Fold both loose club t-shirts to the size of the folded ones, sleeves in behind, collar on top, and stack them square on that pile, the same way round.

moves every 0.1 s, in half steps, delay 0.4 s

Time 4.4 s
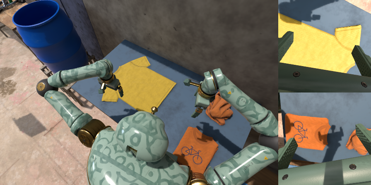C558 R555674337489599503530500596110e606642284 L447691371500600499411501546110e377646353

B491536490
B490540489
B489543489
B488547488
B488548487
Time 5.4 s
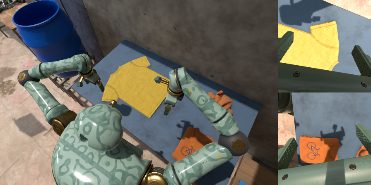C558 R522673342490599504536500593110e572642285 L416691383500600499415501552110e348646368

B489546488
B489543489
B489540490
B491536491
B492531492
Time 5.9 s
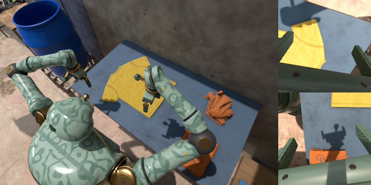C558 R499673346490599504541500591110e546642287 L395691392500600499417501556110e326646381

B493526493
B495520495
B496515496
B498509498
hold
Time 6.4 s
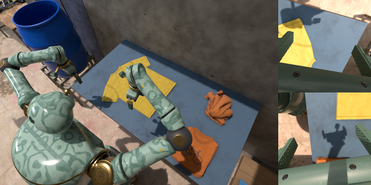C558 R482673350490599505544500590110e526642289 L380691400500600499419501559110e310646392

hold
hold
hold
hold
hold
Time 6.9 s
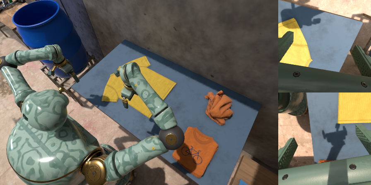C558 R477673351490599505545500589110e519642290 L376691402500600499420501560110e305646396

hold
R504500500500502500497 L509500495500508500497
R510500503500502500494 L516500495500518500494e516500512
R513504504499502497500 L521502493500524500500e519502516
R513506504499502497496 L522504491500526500496e521504517
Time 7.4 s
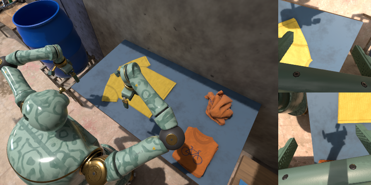C558 R478674351490599505545500589110e519642290 L376691402500600499420501560110e305646396

R513508504499504497500 L522504491500526500500
R516512503498504499496 L525506490500528500496
R516518503498504499500 L527510491500530500500
R515522505501504498496 L527512491501530498496
R515524505499504497500 L527516491501532498500
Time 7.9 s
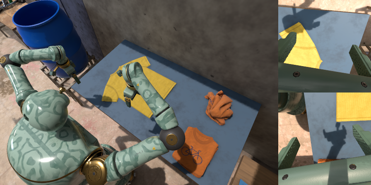C558 R480675352491600504547500588100e519642290 L381692400500600499432500574100e309646399

R515528505499504497495 L527518491500534500495
R515534505499504497500 L527522491500534500500
R515538505499504497495 L527524491500534500495
R513544506499504497500 L527528491500536500500
R513546506499504497495 L527530491498536499495
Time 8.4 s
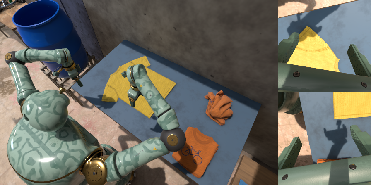C558 R485680354493600503550501586087e520644290 L388695398500600500457500590086e316644403

R515550505499504497500 L527532491498536499500
R515552505499504497495 L526534493501536498495
R513558506498504499500 L526538493501536498500
R510558507500504500496 L526540493500536500496
R510560507501504498500 L526542493500536500500
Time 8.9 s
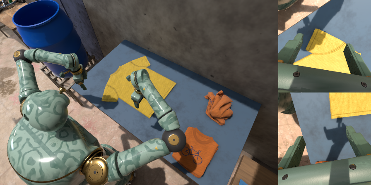C558 R489692355496600502553500585077e522650290 L396703396499600499489501599077e324646407

R511560505499504497495 L524542492501536498495
R509560504499504497500 L521542493501534498500
R508560506499504497496 L521544494500534500496
R508562506499504497500 L521546494500532500500
R506558505499504497496 L521544494501530498496
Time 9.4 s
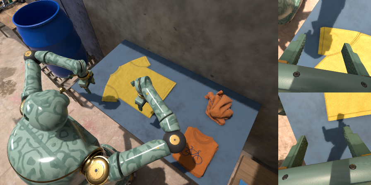C558 R493709357497600501557500582063e523658290 L403714394499600500524501597062e333652412

R505556504501504498500 L519544494501530498500
R505556504501504498494 L516544495500526500494
R505560504 L515552496500516500500
R505562504500500500495 L514560498501506498495
R503564504 L513564497
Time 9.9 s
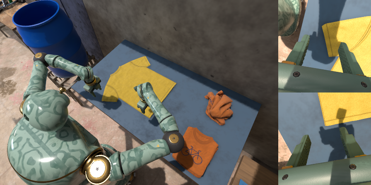C558 R495725359499600500560501580055e523667292 L409727392500600500552500585055e340660414

R503562504 L511562496
R501538503 L506538496500500500500
R500510500 L501512498
hold
L498498499
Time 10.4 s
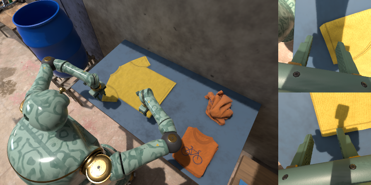C558 R496742360500600500561501579044e522676294 L413742391500600500561500579044e346670415

hold
hold
L500496500
hold
hold
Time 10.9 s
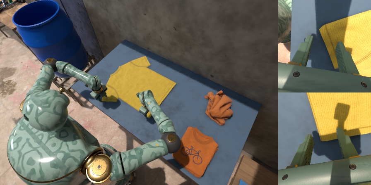C558 R496746361500600500561500579044e522678294 L413746391500600500561500579044e347673415

hold
R500508500 L496508500
R501514498 L493516501
R501518498 L492518503
R501516498 L492518503
R500518500 L491518500
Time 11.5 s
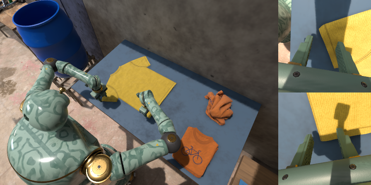C558 R496746361500600500561500579044e522679294 L413745391500600500561500579044e347673415

R500516500 L493516501
L496510500
R501502498
hold
R498500499
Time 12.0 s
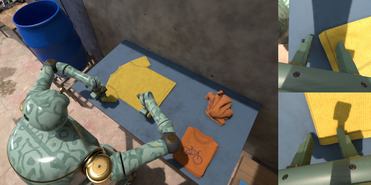C558 R497750361500600500561500579044e521681294 L411750392500600500561500579044e346676415

hold
R498502499 L500502500
R500504500 L500504500
R500504500 L498504499
R498504499 L498504499
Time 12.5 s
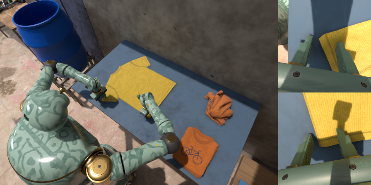C558 R497752361500600500561500579044e521682294 L411752392500600500561500579044e345677415

hold
hold
hold
R501502498 L501500498
L501502498
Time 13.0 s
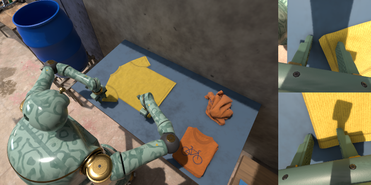C558 R497753361500600500561500579044e521682294 L411753392500600500561500579044e345677415

R501504498 L500504500
L500506500
hold
L498506499
R500506500
L498504499
hold
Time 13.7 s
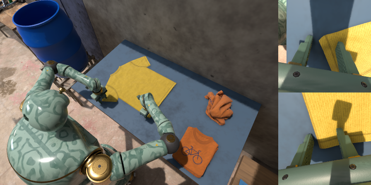C558 R497753361500600500561500579044e521682294 L411753392500600500561500579043e346678415

L500504500
R499504497498500499495 L500504500499500502495
hold
hold
hold
R500506500499502502494 L498504499497500501494
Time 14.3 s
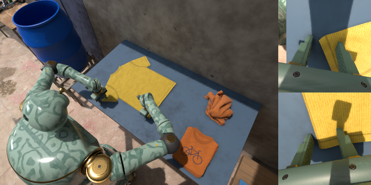C558 R497753361500600501561499579044e521682294 L411753392500600500561499579043e345678415

hold
R499504497
hold
R499506497500500500493 L497506496500500500492
hold
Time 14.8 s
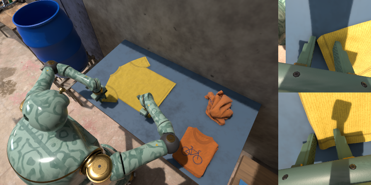C558 R497753361500600501561499579033e521682294 L411753392500600500561500579033e346678415

R499504497497500501500 L497504496
hold
R499506497497500501494 L498504499499500502495
hold
hold
hold
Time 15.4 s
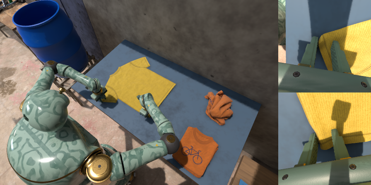C558 R497753361501600501561499579026e521682294 L411753392501600501561499579025e345678415

R499504497499500502495 L499506497497500501494
hold
R499506497 L497504496
hold
R499506497498500499494 L498504499499500502495
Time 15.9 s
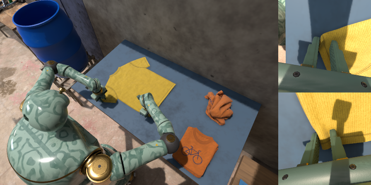C558 R497753361501600500561499579016e521682294 L411753392501600501561499579015e345678415

L498506499
hold
hold
R499504497499500502497 L498504499500500500497
R499506497499500502497 L497504496499500502497
hold
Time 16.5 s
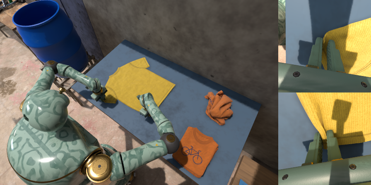C558 R497753361501600501561499579010e521682294 L411753392500600500561499579010e346678415

hold
L498506499500500500495
R499504497
L498504499
R498506499
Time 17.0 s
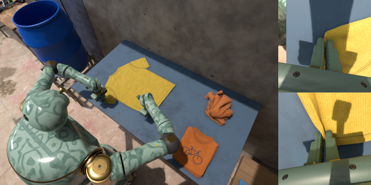C558 R497753361500600501561499579006e521682294 L411753392500600500561500579005e346678415

hold
L498506499
hold
hold
L498504499
hold
hold
L498506499
R499504497
hold
R500506500 L498504499
hold
hold
hold
L498506499
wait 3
L498504499
hold
L498506499
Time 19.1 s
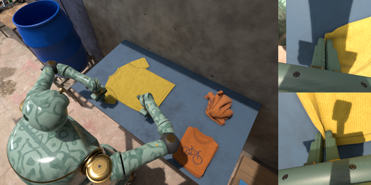C558 R497753361500600500561500579006e521682294 L411753392500600501561499579002e346678415

R498504499
hold
L498504499
R500506500
hold
L498506499
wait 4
L498504499
hold
R499504497
L498506499
R500506500
hold
hold
L498504499
hold
L498506499
hold
R500504500
hold
L498504499
R498506499
hold
L498506499
hold
hold
R496494494 L494492495497498501500
R491484487 L488480488
R487482480500500500495 L485480481
R484488474 L481486475
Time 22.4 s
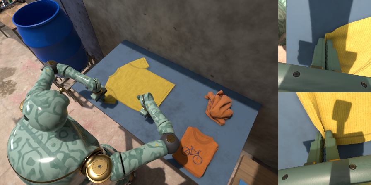C558 R497753361500600500561499579006e521682294 L411753392500600501561499579002e346678415

R478494472 L477492473
R476496468 L477494471
R474496463 L475496465
R472496462 L474496463499500502500
R470498461 L471498464
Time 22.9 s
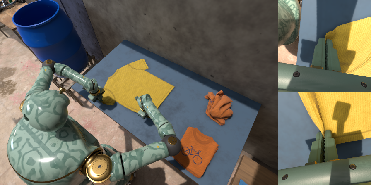C558 R493750356500600500561500579003e522681291 L407750388500600500561500580002e343676415

R470498461 L471498464
R472498462 L474500463
R475500465 L478500467
R484500479 L486500482
hold
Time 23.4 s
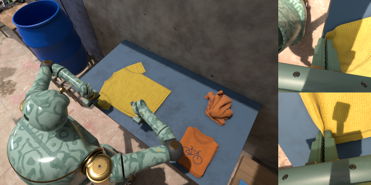C558 R486749346500600501561499579003e524681286 L400749379500600499560501580002e340676414

R500500500
hold
hold
hold
R500498500 L500496500
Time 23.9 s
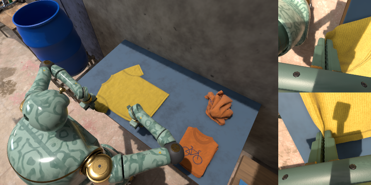C558 R482749341500600500561500579003e524681284 L396749373499600499560501580002e339677414

R501494503 L503480504
R501486503 L509464509501502498500
R503482504498498499500 L511456514
R504482506 L514454518
R505480509 L518452522
R506480510 L523450527
R508480511 L526450533
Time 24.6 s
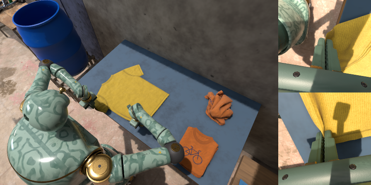C558 R482747341500600500561500579003e525680284 L397744375500600500561500579002e339672414

R510480512 L528452538
R511480514 L532458543
R513482515 L537464547
R514486518 L540470551
R513488520 L542474556
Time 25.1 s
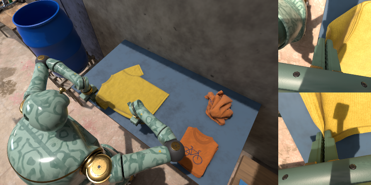C558 R483743344500600499561500580003e525677285 L403732381500600500561500579002e340665415

R513492520 L545480558
R517494520 L548486561
R517498520 L548498561
R514502520 L546506561
R513504520 L544512560
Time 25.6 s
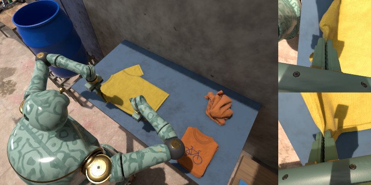C558 R487738348500600499560500580003e524675287 L413723395500600499561501579002e344660415

R515506519 L545518558
R514508518 L541524553
R512510517 L538530550
R511514514 L537538547
R511518514 L532546543
